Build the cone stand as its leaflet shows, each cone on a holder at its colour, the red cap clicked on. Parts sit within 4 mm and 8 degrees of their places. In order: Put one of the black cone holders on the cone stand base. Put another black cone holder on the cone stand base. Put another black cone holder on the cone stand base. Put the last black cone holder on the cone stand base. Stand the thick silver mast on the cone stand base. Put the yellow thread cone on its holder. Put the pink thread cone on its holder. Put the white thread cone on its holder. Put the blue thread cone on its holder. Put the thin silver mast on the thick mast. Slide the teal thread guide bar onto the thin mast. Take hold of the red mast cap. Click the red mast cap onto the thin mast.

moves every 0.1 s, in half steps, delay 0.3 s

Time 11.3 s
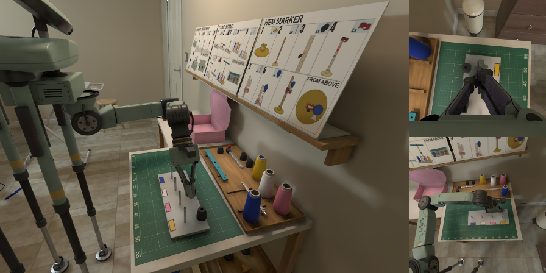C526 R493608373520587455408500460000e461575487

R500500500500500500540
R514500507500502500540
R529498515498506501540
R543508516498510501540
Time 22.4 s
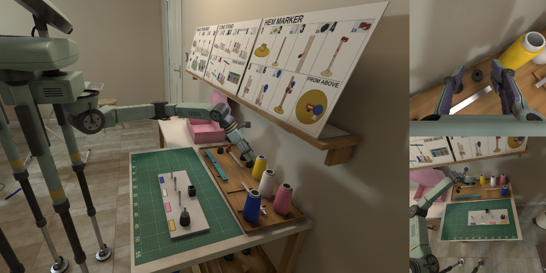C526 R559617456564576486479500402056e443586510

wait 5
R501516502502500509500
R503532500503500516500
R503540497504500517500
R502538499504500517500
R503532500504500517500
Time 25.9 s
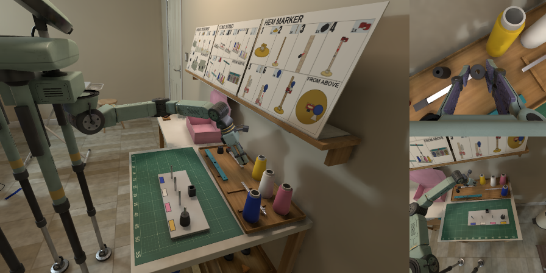C526 R547619447552585489478501403033e445581509

R417478429
R420480426500504503500
R422480425501504504500
R422480419501504507500
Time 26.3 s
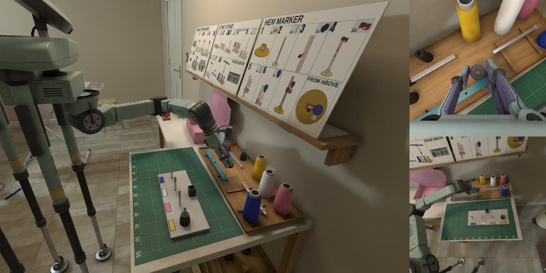C526 R529614433555583489476503403033e443579511

R421480418
R421484418501504507500
R423486421500504506500
R425490420498504507500
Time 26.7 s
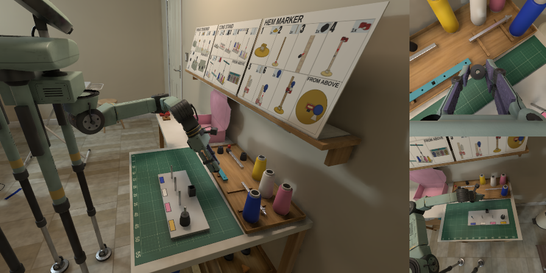C526 R513610418553584488474503404033e447575507

R426496421500504506500
R434502430498502504500
R442506439
R462508459
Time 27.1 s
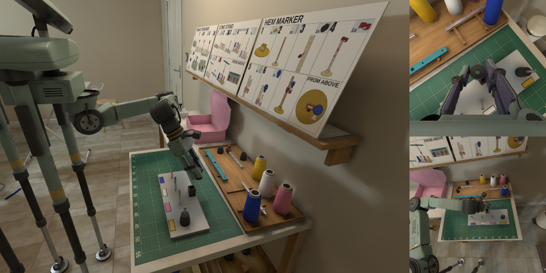C526 R496607400550586486471502404033e455570497

R478506477500500503500
R491502489
R496500495
hold
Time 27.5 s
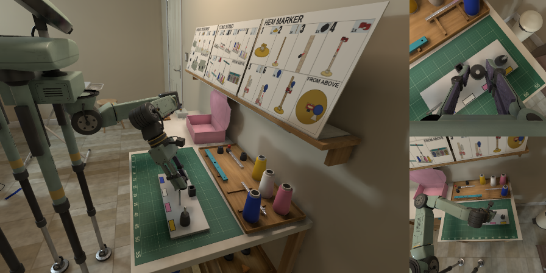C526 R485607388548586486471501404033e461567486

hold
hold
hold
hold
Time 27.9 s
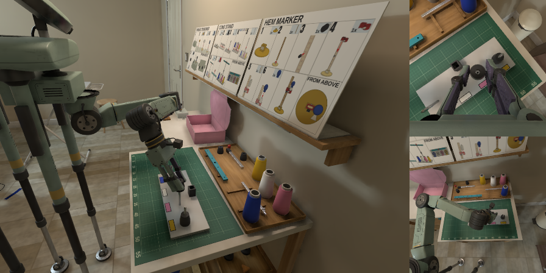C526 R483608387547587486471500404033e462567485

R501508502
R501514502499500498500
R500518500
R500518500
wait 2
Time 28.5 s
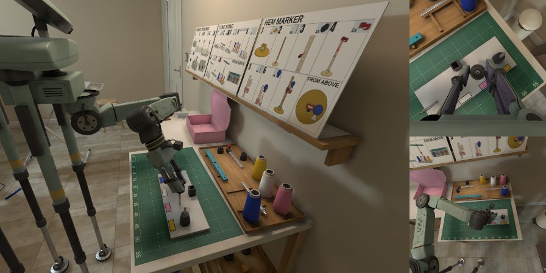C526 R483610387548587485471500404033e461568485

R500500500
hold
R500504500
R500522500
R500544500
R500558500e501536502
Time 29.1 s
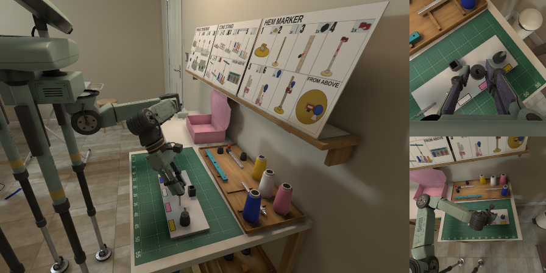C526 R483612387548587485471500404033e461569485

R502558499
R500544500
R500530500
R500514500
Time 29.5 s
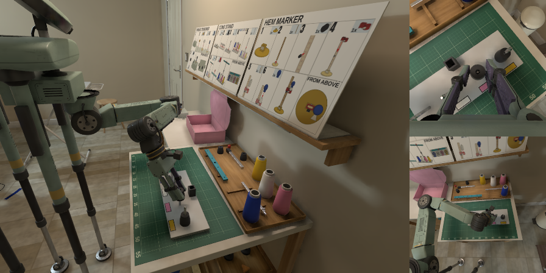C526 R483619387548587485471500404033e462574486

hold
hold
R500502500500500500515
hold
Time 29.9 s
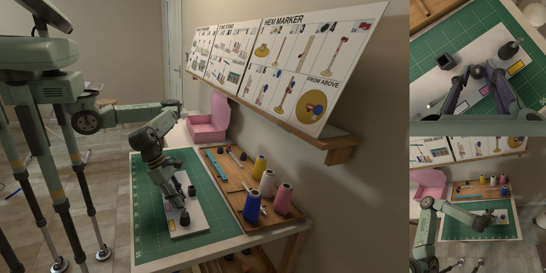C526 R483626387548586485471500404033e462578486

hold
hold
hold
hold
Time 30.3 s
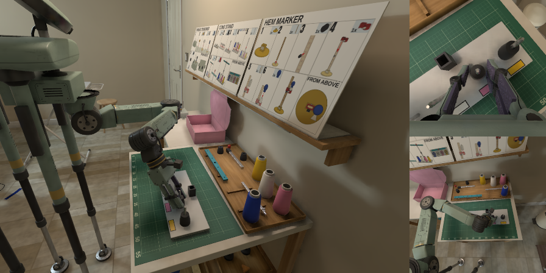C526 R483626387548586485471500404041e462578486

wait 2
R500484500
R500464500
R500444500
R502434499
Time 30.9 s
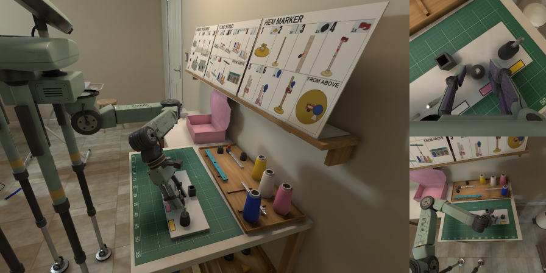C526 R483626387548586485471500404048e462578486

R502438499
R501448502
R512466514500498500500
R526480527500494500508
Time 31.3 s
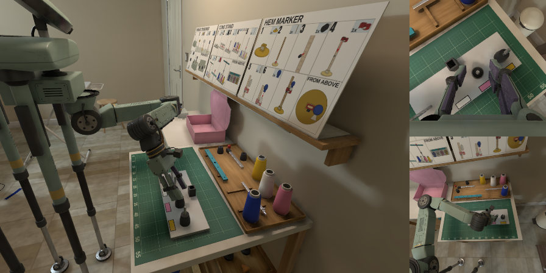C526 R483614387548586485471500404048e462572486

R548486549500490497500
R562488565499486496500
R571490579499484496500
R575494583500484497500
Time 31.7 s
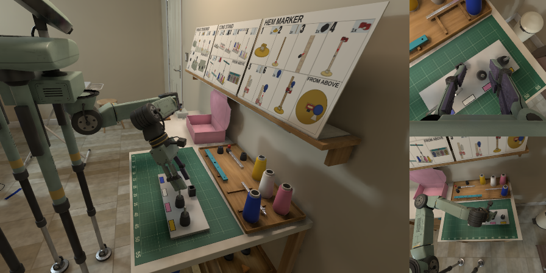C526 R487608390548586486473500404051e460569487

R575500586500484497500
R573504585500482497500
R572510586502482496500
R573512587502484496500e472520535
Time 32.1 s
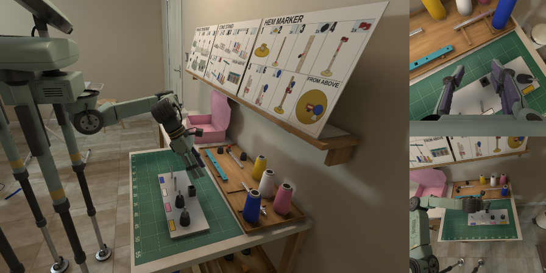C526 R502606407552585491484500401056e454569498

R572516589502484493500
R570518587502484493500
R570518587502482493500
R570516587502480493500
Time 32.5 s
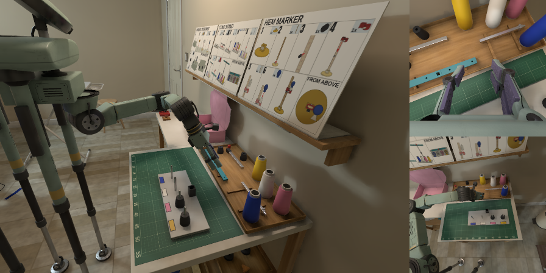C526 R518608425554584498496500400056e447572506

R570516587503478492500
R569516586503478492500
R572516589502478490500
R570516587501478489500
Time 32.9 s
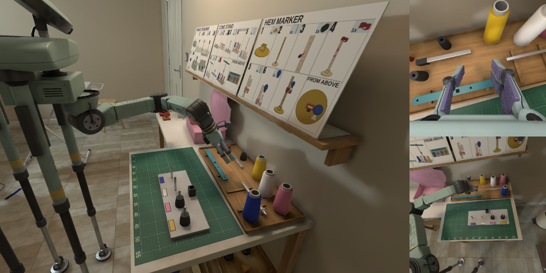C526 R532612443557582507510502400056e443575510

R564516580499482490500
R555514566501486492500
R539510548500490494500
R522506526499496496500
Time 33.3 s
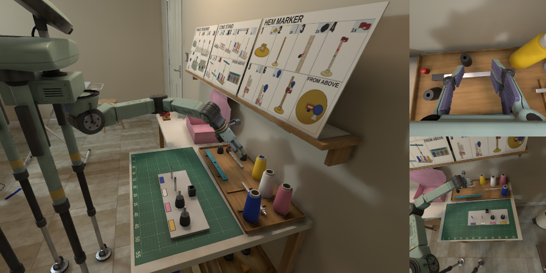C526 R547615462561578517525502403056e443578511

R509502511
R504500505
hold
hold
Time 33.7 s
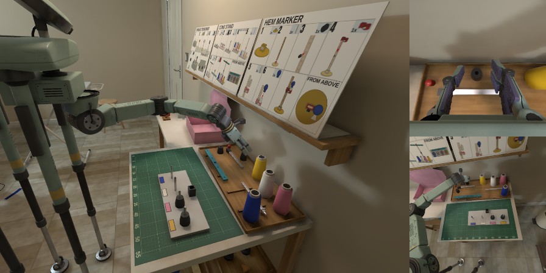C526 R554617471562576520530500405056e443580511

hold
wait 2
R501516502498498507500
R503532500496498514500
R503540500494500518500
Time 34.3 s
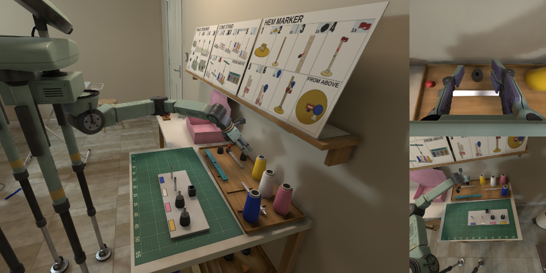C526 R554617471562576520530500405056e443580511

R503538500493500519500
R501532502493500517500
R500526500495500512500
R500516500498500507500
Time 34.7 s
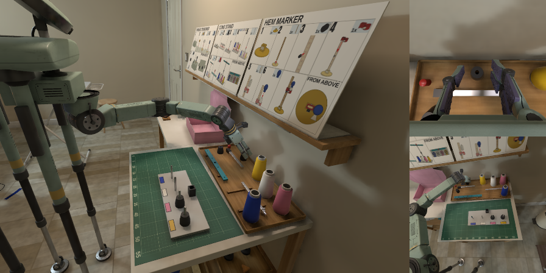C526 R555624471554582518531500405056e445581509

hold
hold
R500500500500500500460
R500500500500500500460
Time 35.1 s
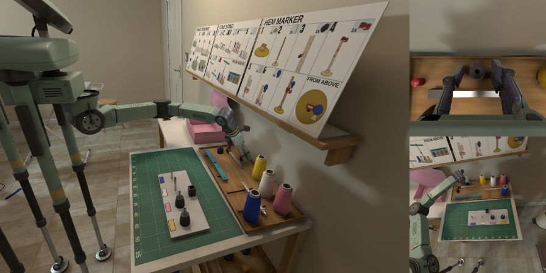C526 R555628471548587515531500405056e447583506

R500500500500500500460
R500500500500500500460
R500500500500500500460
hold
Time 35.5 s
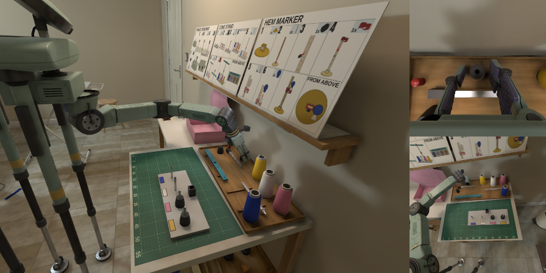C526 R555628471548587515531500405045e447583506

hold
hold
hold
hold
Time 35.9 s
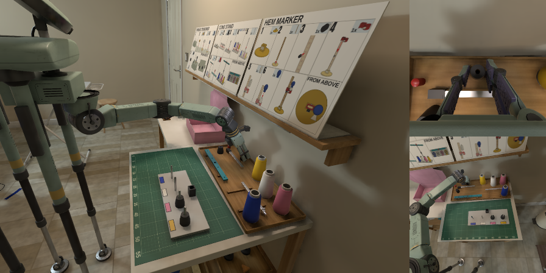C526 R555628471548587515531500405034e447583506

R501482502
R500466500
R491462492
R476472481501502502500
R453474467
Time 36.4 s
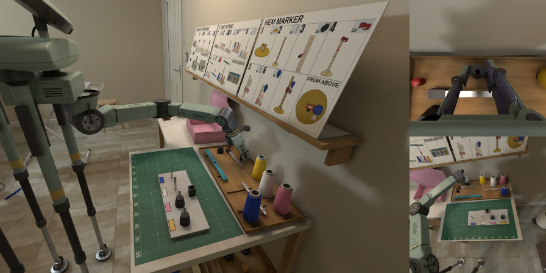C526 R555627471548587515531500405033e447582506

R434472451501502502500
R420470442503504500500
R417472437501504502500
R414474432501504502500
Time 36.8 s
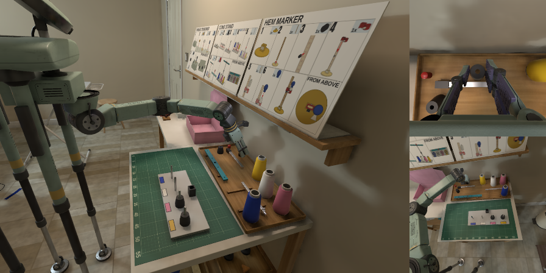C526 R550620468548587516530501405033e446578508

R414476429
R416478427500504500500
R419480428
R416482425500504500500
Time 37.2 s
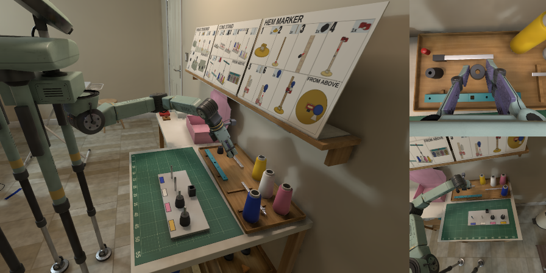C526 R533614455549586515527502404033e443575511

R418486423
R418486420498502501500
R418488420498502504500e527456464
R418492423498504504500e520428462
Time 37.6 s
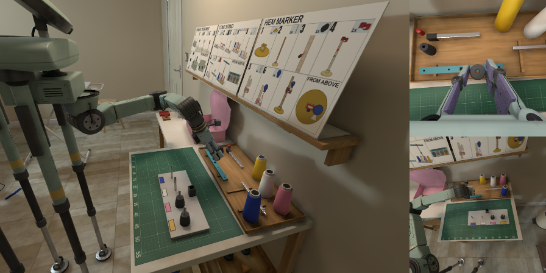C526 R515610440550585514525502403033e444572510

R416496425e520426456
R413498424
R418502430
R429502440497500503500e529478448
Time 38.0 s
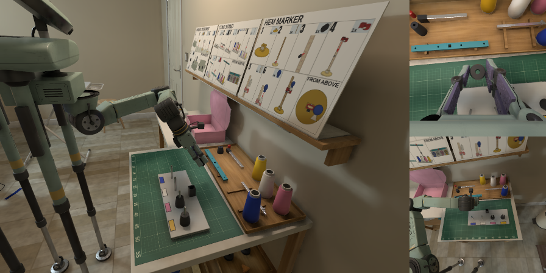C526 R498608424549586513523502403033e448563504

R447502454e513456457
R467502471e504458470
R484502485
R495502494
